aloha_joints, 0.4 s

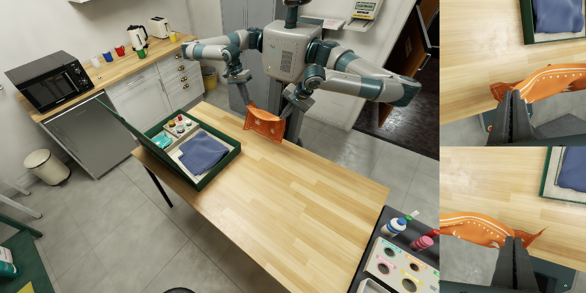R joints 96 25 -79 114 -80 79 -90, 505 34 309, 0 36 -93, 0 -93 -36, 2. L joints 95 62 -78 118 -68 84 -121, 504 245 306, 0 -38 -92, 0 -92 38, 2. Torso joints 744. Base. Camera 1238 582 978, -45 -50 -74, -66 74 -11
[1.663, 1.078, -1.368, 2.067, -1.191, 1.464, -2.115, 0.01, 1.674, 0.441, -1.379, 1.987, -1.388, 1.372, -1.570, 0.01, 0.744, 0.000, 0.000, 0.000]

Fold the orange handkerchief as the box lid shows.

[1.672, 1.160, -1.387, 1.934, -1.172, 1.531, -2.322, 0.00, 1.679, 0.295, -1.396, 1.842, -1.428, 1.355, -1.574, 0.00, 0.743, 0.000, 0.000, 0.000]
